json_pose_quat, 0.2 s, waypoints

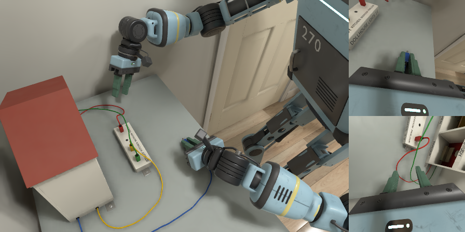R 668 -130 94, 32 41 -85, 52 68 52, 46. L 470 56 15, 35 -78 -52, -91 -40 0, 11. Base. Camera 599 468 651, -13 -64 -76, -98 17 2
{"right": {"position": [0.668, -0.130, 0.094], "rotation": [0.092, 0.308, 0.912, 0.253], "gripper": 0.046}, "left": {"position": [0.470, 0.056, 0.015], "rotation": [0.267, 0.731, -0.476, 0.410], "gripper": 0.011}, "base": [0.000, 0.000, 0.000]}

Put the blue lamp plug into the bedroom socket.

{"right": {"position": [0.669, -0.131, 0.094]}, "left": {"position": [0.469, 0.055, 0.014], "rotation": [0.268, 0.733, -0.475, 0.406], "gripper": 0.000}}
